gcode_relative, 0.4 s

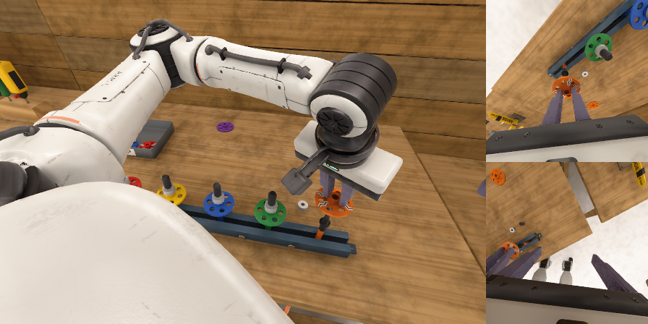R 504 -70 293, 0 0 -100, 0 -100 0, 128. L 444 155 180, 41 3 -91, -7 100 0, 23. Base. Head 49 42. Camera 125 63 515, 49 56 -67, 75 -66 0

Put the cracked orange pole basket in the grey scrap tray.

T2 G91 G1 X-12.6 Y66.7 Z32.0 A0.2 B0.3 C7.9 S0.0
